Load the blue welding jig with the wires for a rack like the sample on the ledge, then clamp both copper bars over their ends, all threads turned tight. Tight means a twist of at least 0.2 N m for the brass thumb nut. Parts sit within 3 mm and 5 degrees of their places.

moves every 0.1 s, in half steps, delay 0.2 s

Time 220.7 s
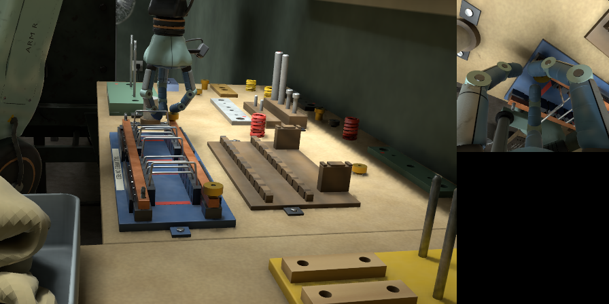C518 R472565510499600501529501404030t500475647i517492638m478513647e444477431

R506506490i514534512
R512504489498478498500i515537512
R520496489498436498500i517539511
R522490489498406498500i518541510
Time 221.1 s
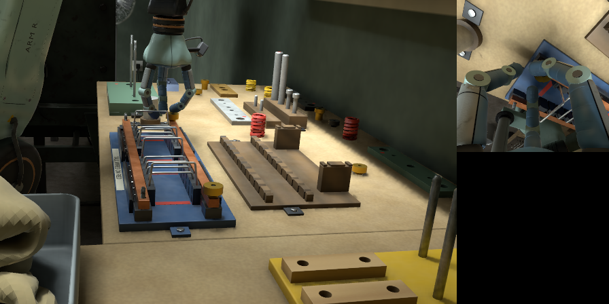C518 R472564510500600501531501405027t500476647i516494641m480511647e444477431

R515492493498396500500t500501499i514535504
R504490499498392500500i496495498
R500496500500392500500t500501500i488483496
R500500500500394500500i487481496
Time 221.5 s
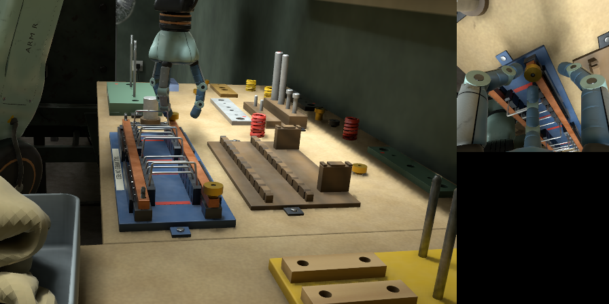C518 R476562509500600501585500448046t500477647i532534651m480511647e444477430

R500500500500394500500i493488497
R500502500500394500500
R500508500500394500500
R500514500500394500500
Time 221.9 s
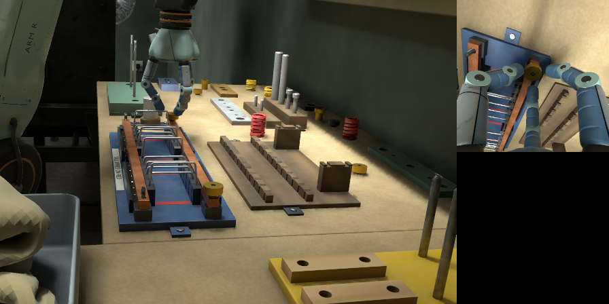C518 R476562509500600501597500525030t500477647i520514647m480511647e444477430

R500516500500394500500i500499500
R500512500500414500500
R500506500500456500500
R500502500500488500500
